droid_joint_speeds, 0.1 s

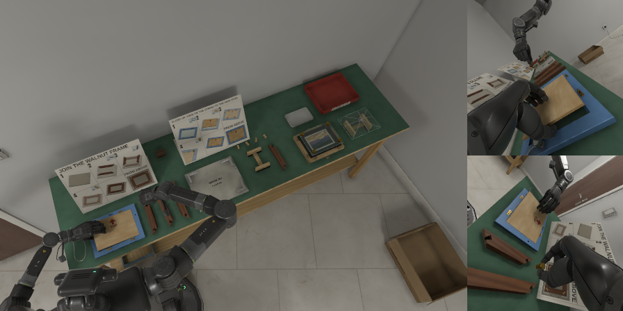R joints 67 69 -81 113 91 -43 -48, 430 -235 133, 30 -5 -95, 18 98 0, 4, tips 15 33 124, 16 58 126, 6 45 63, -10 43 56, -22 42 51. L joints 36 39 -55 89 -69 54 105, 405 62 44, 0 -43 -90, 0 90 -43, 53, tips 15 -10 124, 21 -78 125, 4 -78 126, -12 -79 122, -27 -81 109. Torso joints 390. Base. Camera -244 -359 1709, 41 -21 -89, -43 -90 1

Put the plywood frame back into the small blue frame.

[0.00, 0.00, 0.00, 0.00, 0.00, 0.00, 0.00, 1.00, 0.000, 0.000, 0.000, 0.000, 0.000, 0.000, 0.000, 0.000, 0.000, 0.000, 0.000, 0.000, 0.000, 0.000, 0.000, 0.03, 0.03, -0.03, 0.04, -0.10, -0.03, 0.05, 0.34, 0.000, 0.000, 0.000, 0.000, 0.000, 0.000, 0.000, 0.000, 0.000, 0.000, 0.000, 0.000, 0.000, 0.000, 0.000, 0.000, 0.000, 0.000, 0.00]
